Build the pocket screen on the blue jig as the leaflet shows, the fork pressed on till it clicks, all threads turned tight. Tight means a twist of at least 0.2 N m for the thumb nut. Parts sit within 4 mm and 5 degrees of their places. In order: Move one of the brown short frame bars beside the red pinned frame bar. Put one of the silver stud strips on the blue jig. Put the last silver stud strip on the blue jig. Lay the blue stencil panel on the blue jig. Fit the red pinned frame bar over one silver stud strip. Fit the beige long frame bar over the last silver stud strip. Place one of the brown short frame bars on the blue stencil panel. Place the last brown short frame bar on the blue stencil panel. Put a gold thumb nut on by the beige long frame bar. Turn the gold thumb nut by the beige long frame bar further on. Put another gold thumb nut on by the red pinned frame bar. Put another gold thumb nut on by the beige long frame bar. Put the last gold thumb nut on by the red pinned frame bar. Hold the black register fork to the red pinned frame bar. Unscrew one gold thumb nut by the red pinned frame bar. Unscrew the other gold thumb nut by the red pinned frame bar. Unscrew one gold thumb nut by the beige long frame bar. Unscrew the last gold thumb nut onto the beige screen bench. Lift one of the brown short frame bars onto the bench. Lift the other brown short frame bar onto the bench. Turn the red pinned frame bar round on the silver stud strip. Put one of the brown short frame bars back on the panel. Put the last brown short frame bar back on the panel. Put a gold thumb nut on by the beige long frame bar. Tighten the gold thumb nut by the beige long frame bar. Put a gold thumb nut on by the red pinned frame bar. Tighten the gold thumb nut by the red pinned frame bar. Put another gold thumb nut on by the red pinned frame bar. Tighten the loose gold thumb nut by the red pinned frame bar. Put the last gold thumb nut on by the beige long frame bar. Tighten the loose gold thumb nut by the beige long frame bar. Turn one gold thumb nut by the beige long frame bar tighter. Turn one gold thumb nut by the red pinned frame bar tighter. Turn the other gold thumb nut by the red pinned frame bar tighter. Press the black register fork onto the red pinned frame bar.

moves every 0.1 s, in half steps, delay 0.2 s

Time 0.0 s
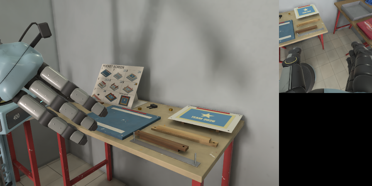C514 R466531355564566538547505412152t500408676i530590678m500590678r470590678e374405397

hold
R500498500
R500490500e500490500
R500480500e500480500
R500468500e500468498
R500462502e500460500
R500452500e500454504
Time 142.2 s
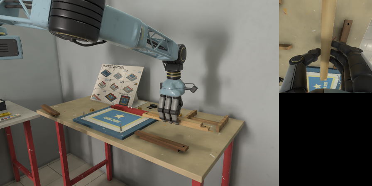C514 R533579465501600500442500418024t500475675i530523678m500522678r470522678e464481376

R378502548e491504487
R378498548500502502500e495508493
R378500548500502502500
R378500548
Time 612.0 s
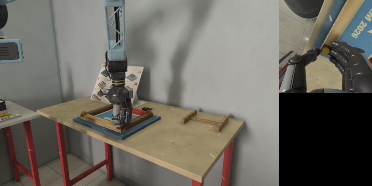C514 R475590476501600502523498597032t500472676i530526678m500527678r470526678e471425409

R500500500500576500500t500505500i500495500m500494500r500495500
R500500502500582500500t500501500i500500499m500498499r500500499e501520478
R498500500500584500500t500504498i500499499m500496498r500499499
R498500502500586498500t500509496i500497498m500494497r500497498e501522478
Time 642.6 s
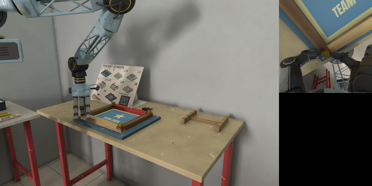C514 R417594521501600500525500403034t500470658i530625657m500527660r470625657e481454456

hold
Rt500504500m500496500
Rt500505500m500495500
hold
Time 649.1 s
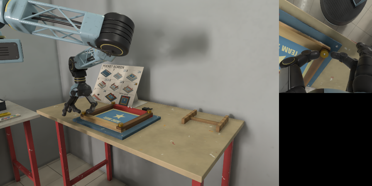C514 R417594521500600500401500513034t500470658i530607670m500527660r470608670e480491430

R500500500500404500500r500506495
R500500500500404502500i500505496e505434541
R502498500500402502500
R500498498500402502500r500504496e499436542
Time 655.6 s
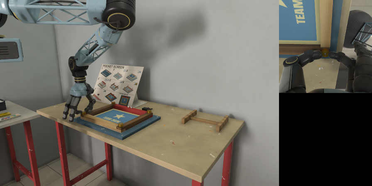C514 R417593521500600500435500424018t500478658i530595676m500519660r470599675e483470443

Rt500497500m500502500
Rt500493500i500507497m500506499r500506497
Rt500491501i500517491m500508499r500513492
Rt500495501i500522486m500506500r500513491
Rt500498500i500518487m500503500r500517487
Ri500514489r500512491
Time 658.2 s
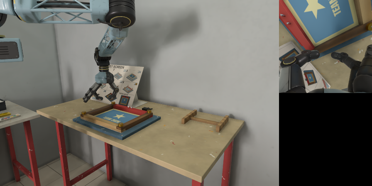C514 R446584556499600499405499467033t500471658i530625657m500527660r470624657e482468455

R523544527502514498500
R509544511502506498500
R502532502
R500516500
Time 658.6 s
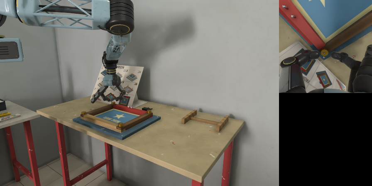C514 R453591565499600499402499481033t500471658i530625657m500527660r470624657e481474463

hold
R500500498
hold
Rt500501500
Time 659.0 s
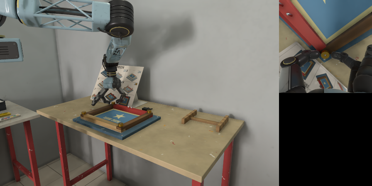C514 R454594566500600500402500481033t500471658i530625657m500527660r470624657e480476464

Rt500504500m500496501
Rt500505500
Rm500495500
Rt500504500m500494500
Rm500494500
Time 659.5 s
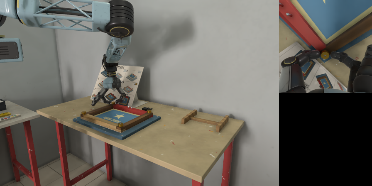C514 R454594566500600500402500480028t500473658i530625657m500524660r470624657e480476464

Rt500498500m500495500
Rt500501499i500499501m500497498r500500501
Rt500508495i500495504m500486492r500496503
Rt500516491i500493506m500477485r500493506
Rt500518490i500493506m500473482r500493506
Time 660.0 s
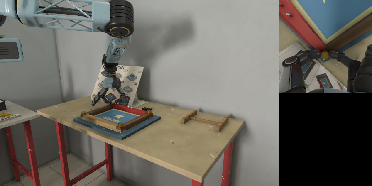C514 R453594566500600500402500480022t500475658i530625657m500519661r470625657e481476464

Rt500516491i500492506m500474483r500492506
Rt500517491i500492506m500472482r500492506
Ri500492506r500492506
Ri500492505r500492505
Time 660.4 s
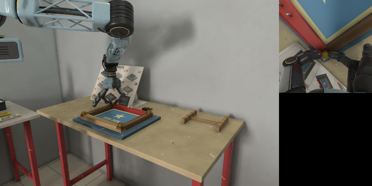C514 R453594566500600500402500480017t500478657i530617663m500518659r470617663e480476464

Ri500492505r500492505
Ri500493504r500492505
R500498500500502500500i500492504r500492505
R500498502500526500500r500492504
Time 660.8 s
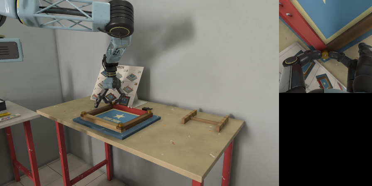C514 R454594566500600500402500480017t500478657i530607670m500518659r470607670e480476464

R499498506500556500500i500494503e498516502
R499498506500576500500i500494503r500496502
R499498506500580500500r500497501
R500498504500580498500
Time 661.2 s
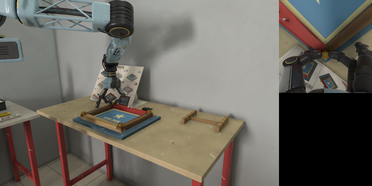C514 R454594566500600500400500498017t500478657i530599674m500518660r470598675e480478464

R502498504500580498500e498520496
R502500504500582500500
R502500502502580500500
R502498502500556500500
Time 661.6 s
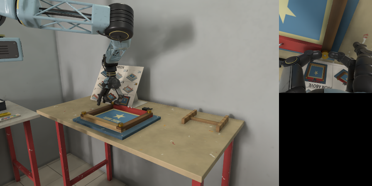C514 R453594566500600500415500552017t500478657i530595676m500518660r470595676e480481463

hold
R502498502500504500500
hold
hold
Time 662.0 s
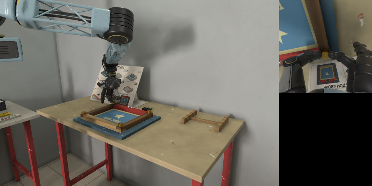C514 R453594566500600500441500581017t500478657i530595676m500518660r470595676e480483462

R500500500500500500500
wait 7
Rt500513494m500476486
R502498502500498500500t500505498m500490496
R502498502500496500500t500499500m500499500
R502500502500496500500m500501500
R502500500500492500500t500499499
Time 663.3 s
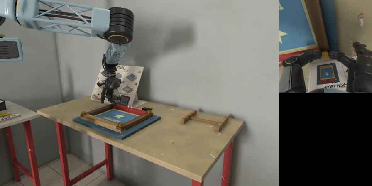C514 R453594566500600500441500581017t500478657i530595676m500518660r470595676e480483462

R502500500500484500500m500500499
R500500500500458500500t500498499m500502499
R500500500500430500500t500493501i500509496m500507500r500509496
R500500500500416500500t500492501i500517491m500508499r500519490e501482506
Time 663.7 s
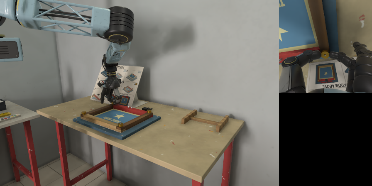C514 R453594566500600500436500577022t500476657i530595676m500520660r470595676e480482462

R500500500500412502500t500494501i500518489m500506500r500520488
R500500498498412502500t500499500i500514491m500502500r500516489e499490508
R500498500500414500500i500512491r500513490
R500500500500422500500t500502500i500511491
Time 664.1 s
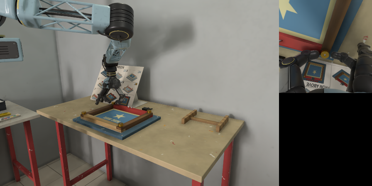C514 R453594566500600500406500533035t500469658i530609669m500527660r470610668e480479463

R500500500500450500500r500506495
hold
Ri500503497
Rr500501499
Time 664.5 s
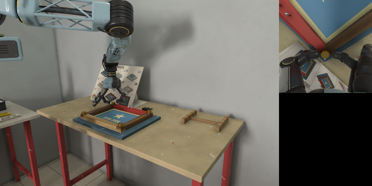C514 R454594567500600500402500481034t500470657i530619662m500528660r470623659e480476465

Ri500506495
Rt500503500m500496500
Rt500505500m500495500
hold
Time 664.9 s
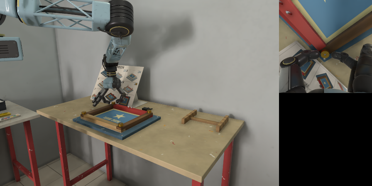C514 R453594567500600500402500481034t500470657i530620661m500527660r470624657e480476465

Rm500495500
Rt500498500m500495500
Rm500495500
Rt500499500m500499500
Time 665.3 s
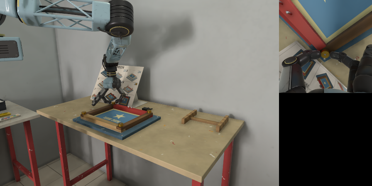C514 R453594567500600500402500481024t500474658i530624658m500522660r470624657e480476465

Rt500508497i500498501m500489494r500496503
Rt500515493i500495504m500479487r500493506
Ri500491508r500492506
Rt500513494i500492506m500479489r500492506
Ri500494504r500492506
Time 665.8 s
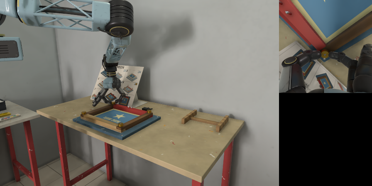C514 R453594567500600500402500481020t500476657i530618663m500519659r470620661e480476465

Rt500513494i500495503m500478488r500492505
Ri500493504r500492505
Rt500514493i500492505m500477487r500492505
R500500500500504500500i500492505r500492505
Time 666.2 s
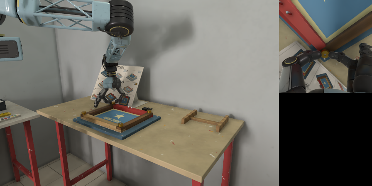C514 R453594567500600500402500481019t500476657i530609669m500519659r470609668e480476465

R500500500500520500500t500515493i500493504m500476486r500492504
R502500500500536500500t500516492i500496502m500474484r500491504
R502500500500544500500m500473483r500492504e501512492
R502500500500546500500t500517491i500498501m500472482
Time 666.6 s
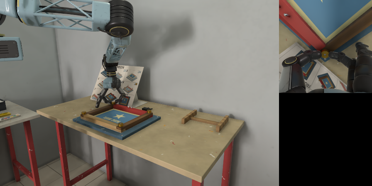C514 R453594567500600500401500490019t500477657i530601674m500519659r470601673e480476465

R500500500500546500500i500498501
R500500500500546500500
R500500500502546500500
R500500500502546498500e501510490
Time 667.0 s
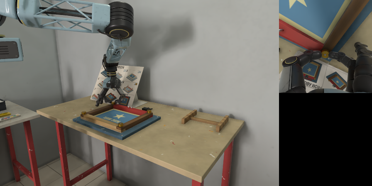C514 R453594567500600499402500522019t500477657i530598675m500519659r470594676e480478464

R500500500500546498500
R500500500500544500500
R500500500500544500500
R500500500500546500500e499514494
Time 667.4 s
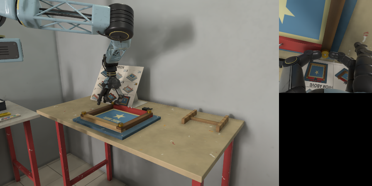C514 R454594567500600500414500552019t500477657i530598675m500519659r470594676e480480463

R500500500500546500500
R500500500500542500500
R500500500500526500500
hold
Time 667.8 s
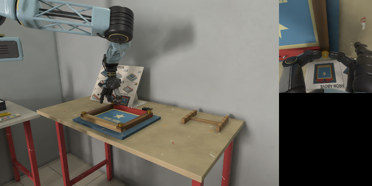C514 R454594567500600500435500576019t500477657i530598675m500519659r470594676e480482462

hold
Rt500516492i500499500m500473484
R500500500500498500500t500508496m500486493
Rt500499500i500501500m500499500
R500500500500498500500i500501500m500501500
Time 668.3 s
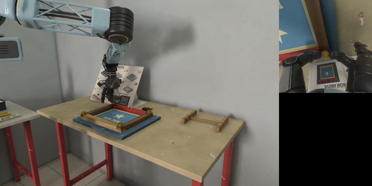C514 R454594567500600500441500581019t500477657i530597676m500519659r470594676e480483462

R498500500500496500500t500499500
R498500500500492500500
R500500500500484500500t500499500m500501500
R500500500500458500500t500495500i500503498m500505499r500504498
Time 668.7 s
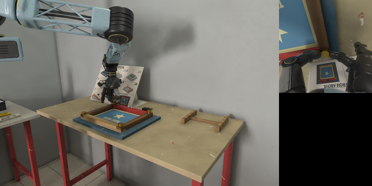C514 R454594567500600500440500580022t500475657i530598675m500521660r470594676e480483462

R500500500500430500500t500493501i500514492m500507500r500516492e502486502
R500500500500414500500i500520487r500520489
R500500498500412500500t500498500i500519487r500519488
R500498498500414500500t500501500i500513489m500501500r500514489e502482502
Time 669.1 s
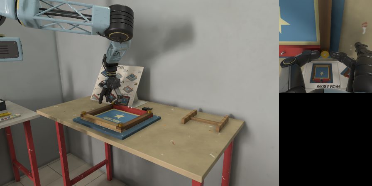C514 R454594567500600500420500560029t500472657i530602673m500524660r470599674e480481463

R500498500500414500500i500508493r500511491
R500500500500422502500i500505496r500508494
R500500500500450500500i500503497r500505496
hold
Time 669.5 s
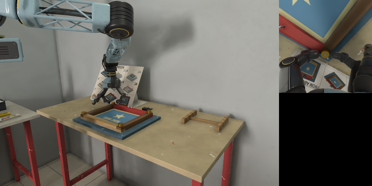C514 R454594566500600500400500503034t500470657i530621660m500527660r470619661e480477464

R500500500500498500500i500501499
Rr500503497
Rr500503497
Rr500504496
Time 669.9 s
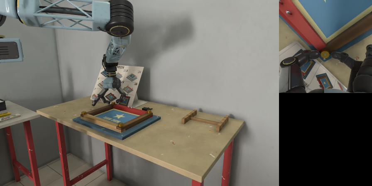C514 R454594566500600500402500480034t500470658i530624657m500527660r470621660e480476465

Rt500504500m500496500
Rt500505500m500495500
hold
Rt500503500m500495500
Rt500503500m500495500
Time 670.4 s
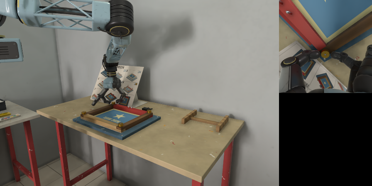C514 R454594567500600500402500481029t500473658i530625656m500525660r470620661e480476465

Rm500495500
Rt500499500m500499500
Rt500506496i500496504m500489494r500502498
Rt500512493i500493506m500478487r500499501
Rt500517490i500493506m500472482r500495504
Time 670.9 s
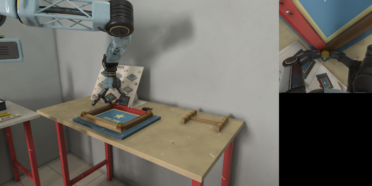C514 R454594567500600500402500481022t500475658i530625656m500521660r470620661e480476465

Ri500492506m500474484r500493505
Rt500517491i500492506m500472483r500492506
Ri500492506r500492505
Rt500517491i500492505r500492505
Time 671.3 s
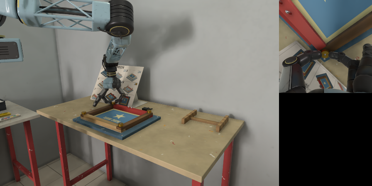C514 R453594567500600500402500480018t500477657i530617664m500519659r470614666e480476465

Ri500492505r500495503
R500498500500504500500i500492505r500494504
R500498502500520500500i500492505r500494503e501506494
R500496502500536500500i500492504r500496502
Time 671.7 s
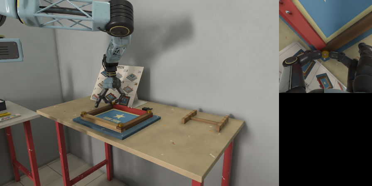C514 R453594567500600500402500481018t500478657i530607670m500519659r470606671e480476465

R502496502500546500500
R500496502500546500500r500497501
R500496502500546500500i500496501e501510492
R500498502500546500500
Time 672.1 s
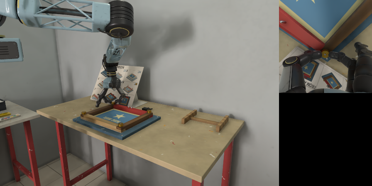C514 R454594567500600500400500509018t500478657i530598675m500519660r470600674e480477465

R500498502500546500500r500496502
R500498502500546500500
R500498500500546500500
R500498500500546500500e499514494
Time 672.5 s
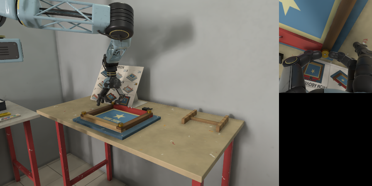C514 R454594567500600500407500537018t500478657i530594676m500518660r470597676e480479464

R500498500500546500500
R500498500500546500500
R500498500500546498500
R500498502500542498500
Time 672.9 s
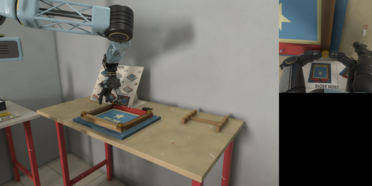C514 R454594567500600500424500565018t500478657i530594676m500519660r470595677e480481463

R498498500502526500500
hold
hold
Rt500516491m500473482
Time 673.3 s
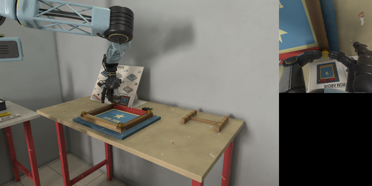C514 R454594567500600500441500581018t500478657i530594676m500518660r470595677e480482462

Rt500508496m500486493
R500498502500498500500t500499500m500499500
Rm500501500
R500498500500496500500
R500498500500492500500t500500499
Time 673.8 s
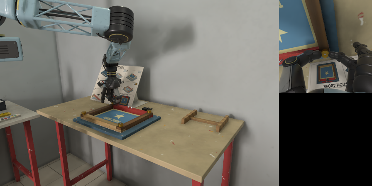C514 R454594567500600500440500580020t500476658i530594676m500519661r470595677e480482462

R500500500500484500500t500499499i500502499m500501499r500502499
R500500500500458500500t500495500i500506498m500506500r500505497e499498506
R500500500500430500500t500493501i500517491m500509500r500517491
R500500500500416500500t500494500i500520489m500506500r500520488
